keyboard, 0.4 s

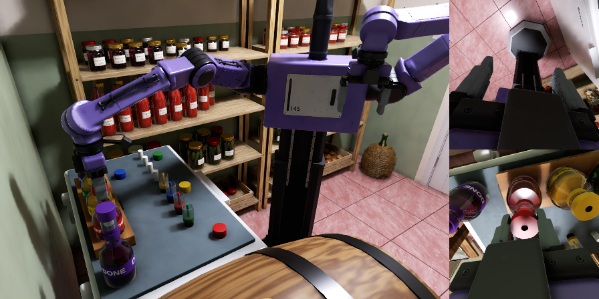R -339 476 660, 0 100 0, -51 0 86, 40. L 374 283 777, 0 100 0, -98 0 18, 94. Base. Camera 1522, 0 47 88, 100 0 0

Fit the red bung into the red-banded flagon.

R> f19 w1 x20
